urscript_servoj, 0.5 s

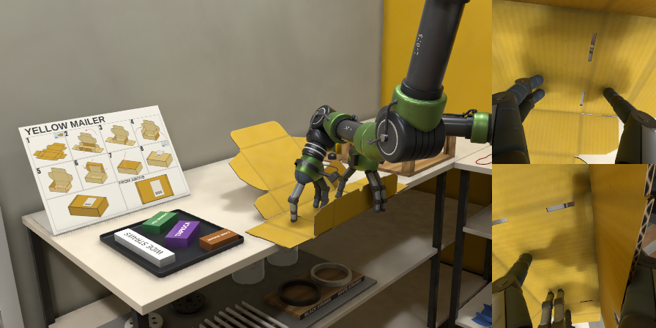R joints -25 -8 99 -16 -54 -142, 441 -54 816, 0 14 -99, -100 7 1, 126, tips 0 -73 144, 12 71 146, -12 69 147. L joints -25 10 80 -37 -103 -65, 495 100 820, 9 -1 -100, -4 100 -1, 90, tips 0 54 146, 12 -53 147, -12 -52 147. Torso joints 703. Base. Camera -307 1022 1306, 72 -64 -28, -67 -74 -5
servoj([-0.4449, -0.1452, 1.7324, -0.2741, -0.9410, -2.4826]) # right
rq_move(0) # right
set_thumb([0.000, -0.073, 0.144]) # right
set_index([0.012, 0.071, 0.146]) # right
set_middle([-0.012, 0.069, 0.147]) # right
servoj([-0.4401, 0.1726, 1.3891, -0.6512, -1.7992, -1.1280]) # left
rq_move(74) # left
set_thumb([0.000, 0.054, 0.146]) # left
set_index([0.012, -0.053, 0.147]) # left
set_middle([-0.012, -0.052, 0.147]) # left
set_torso([0.703])
set_base([0.000, 0.000, 0.0000])

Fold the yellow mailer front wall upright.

servoj([-0.4333, -0.1274, 1.6997, -0.2455, -0.9593, -2.5025]) # right
rq_move(36) # right
set_thumb([0.000, -0.068, 0.146]) # right
set_index([0.012, 0.066, 0.147]) # right
set_middle([-0.012, 0.067, 0.147]) # right
servoj([-0.4152, 0.1530, 1.4688, -0.6352, -1.8011, -1.2054]) # left
rq_move(61) # left
set_thumb([0.000, 0.056, 0.146]) # left
set_index([0.012, -0.059, 0.147]) # left
set_middle([-0.012, -0.055, 0.147]) # left
set_torso([0.701])
